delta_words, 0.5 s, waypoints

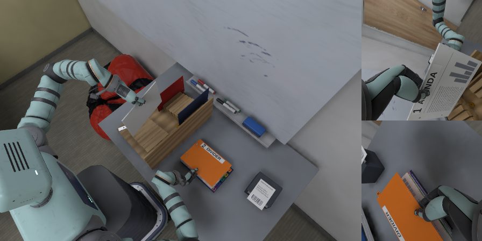R -4 1049 256, 73 21 65, 7 92 -38, 0, tips 13 35 104, 17 44 105, 3 41 105. L -214 715 448, 32 92 24, -78 11 62, 0, tips 13 -33 104, 16 -44 104, 3 -44 105. Base. Camera 1872, -7 89 45, 100 8 0

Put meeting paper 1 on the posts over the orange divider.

R right 1 down 1 away 1 tipnear 3 cw 4 tipleft 25t500498500i500502499m501502500 L right 104 up 106 near 41 tipnear 9 ccw 18 tipright 13t500484493i500509497m501506497 B500500500
